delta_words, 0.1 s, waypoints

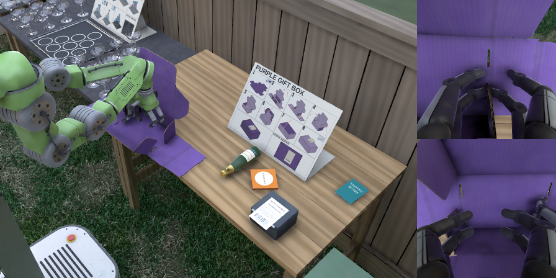R -242 1170 1332, 0 100 1, -73 0 68, 47, tips 18 -30 135, 18 33 139, -18 33 138, -18 -33 139. L -362 1239 1443, -20 97 -11, -73 -7 68, 37, tips 19 43 145, 18 -10 146, -18 -5 139, -18 9 140. Base. Camera 2033, 0 69 72, 100 0 0

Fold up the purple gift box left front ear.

R left 12 up 40 near 10 ccw 9 tipright 1 open 2t500498496i500499492m500498493r500501492 L left 1 down 15 near 3 tipnear 1 tipleft 1 open 6t500500500i500494502m500507498r500488497 B500500500
